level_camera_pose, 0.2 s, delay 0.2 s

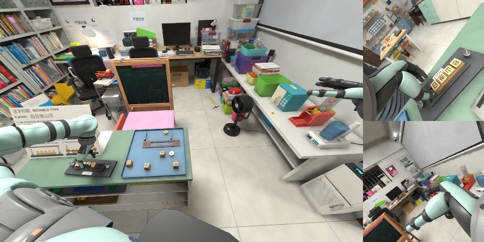R 358 171 292, -62 16 77, 78 2 62, 81, tips 13 -10 103, 18 89 104, 3 90 105. L -471 557 289, -7 100 7, 20 -5 98, 33, tips 12 -16 105, 18 -62 106, 3 -62 105. Base. Camera 641, -2 70 71, 100 3 0
R590543323438516577578502562081t500500500i500500500m500500500 L382639322493600507520495598033t500500500i500500500m500500500 B500500500

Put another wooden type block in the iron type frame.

R590543323438516577578503562081 L401633324486596525566490574033
